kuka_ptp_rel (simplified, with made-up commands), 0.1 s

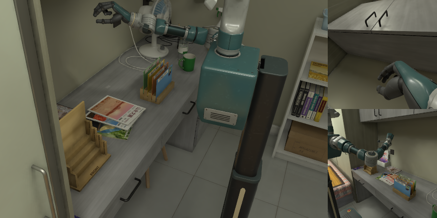R joints 29 70 -23 104 35 11 50, 621 -273 1287, 80 53 -29, 33 3 94, 13, tips 15 33 124, 24 60 126, 6 61 125, -10 40 66, -22 39 59. Torso joints 787. Base. Camera -4 965 1808, 20 -79 -58, -96 -28 6

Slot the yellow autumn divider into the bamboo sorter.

PTP_REL {A1 -3.06, A2 3.17, A3 2.05, A4 -0.54, A5 1.20, A6 -3.13, A7 0.90}
GRIP(13.3)
